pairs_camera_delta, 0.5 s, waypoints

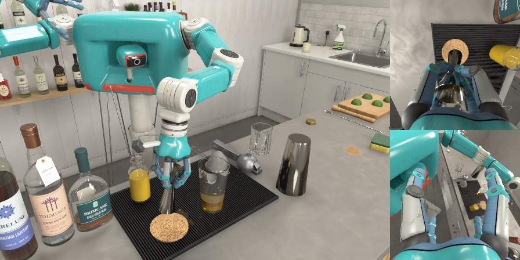R -372 -334 879, 84 41 36, -9 76 -65, 126, tips 0 -73 123, 72 0 123, 0 72 123, -72 0 123. L -63 124 702, -11 94 33, -98 -16 10, 12, tips 0 8 122, 12 0 123, 0 -17 124, -11 0 122. Camera 577, 0 -89 -45

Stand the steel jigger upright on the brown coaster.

R: position x=+0 y=-1 z=+0 rotation rx=-0.1 ry=+0.0 rz=+0.0 | L: position x=-1 y=+39 z=+20 rotation rx=+4.5 ry=+2.7 rz=-5.8 grip=-12 thumb thumb_x=-1 thumb_y=-10 thumb_z=-6 index index_x=-16 index_y=+0 index_z=-9 middle middle_x=+0 middle_y=+20 middle_z=-11 ring ring_x=+14 ring_y=-1 ring_z=-8
